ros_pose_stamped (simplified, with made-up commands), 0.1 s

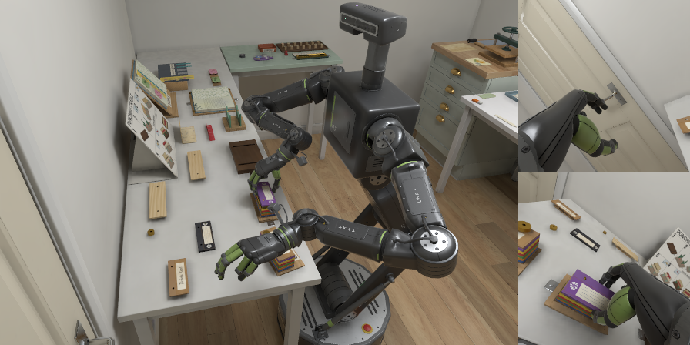R 339 -35 74, 10 4 -99, 100 -2 10, 50, tips 14 13 125, 24 78 126, 6 79 125, -10 41 59, -22 41 54. L 526 386 179, 64 21 -73, -69 -24 -68, 60, tips 15 -9 124, 24 -84 125, 6 -84 125, -10 -40 66, -21 -39 60. Base. Camera 602 979 927, -19 -78 -60, -97 23 1
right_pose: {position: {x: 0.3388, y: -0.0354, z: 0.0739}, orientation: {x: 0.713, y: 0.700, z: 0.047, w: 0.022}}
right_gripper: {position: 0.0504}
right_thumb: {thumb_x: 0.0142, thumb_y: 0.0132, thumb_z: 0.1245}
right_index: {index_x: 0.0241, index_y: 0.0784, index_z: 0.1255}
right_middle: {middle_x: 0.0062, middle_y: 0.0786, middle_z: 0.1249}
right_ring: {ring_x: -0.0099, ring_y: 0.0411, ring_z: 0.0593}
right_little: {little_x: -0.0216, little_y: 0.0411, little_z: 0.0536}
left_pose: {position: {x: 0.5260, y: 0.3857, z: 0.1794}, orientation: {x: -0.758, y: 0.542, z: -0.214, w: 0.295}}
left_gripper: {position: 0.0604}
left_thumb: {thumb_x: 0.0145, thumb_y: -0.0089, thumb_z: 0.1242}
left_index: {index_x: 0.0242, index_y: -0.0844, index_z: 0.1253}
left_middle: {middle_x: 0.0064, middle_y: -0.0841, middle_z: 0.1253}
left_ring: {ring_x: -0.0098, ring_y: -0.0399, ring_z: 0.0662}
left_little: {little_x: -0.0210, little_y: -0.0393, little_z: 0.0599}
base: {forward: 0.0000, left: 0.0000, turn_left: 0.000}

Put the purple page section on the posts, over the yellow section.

right_pose: {position: {x: 0.3388, y: -0.0342, z: 0.0701}, orientation: {x: 0.714, y: 0.699, z: 0.048, w: 0.022}}
right_gripper: {position: 0.0355}
right_thumb: {thumb_x: 0.0147, thumb_y: 0.0199, thumb_z: 0.1242}
right_index: {index_x: 0.0238, index_y: 0.0756, index_z: 0.1253}
right_middle: {middle_x: 0.0060, middle_y: 0.0763, middle_z: 0.1249}
right_ring: {ring_x: -0.0102, ring_y: 0.0408, ring_z: 0.0593}
right_little: {little_x: -0.0210, little_y: 0.0407, little_z: 0.0540}
left_pose: {position: {x: 0.5262, y: 0.3857, z: 0.1794}, orientation: {x: -0.758, y: 0.542, z: -0.214, w: 0.295}}
left_gripper: {position: 0.0607}
left_thumb: {thumb_x: 0.0145, thumb_y: -0.0090, thumb_z: 0.1242}
left_index: {index_x: 0.0242, index_y: -0.0846, index_z: 0.1253}
left_middle: {middle_x: 0.0064, middle_y: -0.0837, middle_z: 0.1254}
left_ring: {ring_x: -0.0098, ring_y: -0.0398, ring_z: 0.0661}
left_little: {little_x: -0.0207, little_y: -0.0393, little_z: 0.0600}
base: {forward: 0.0000, left: -0.0002, turn_left: 0.000}
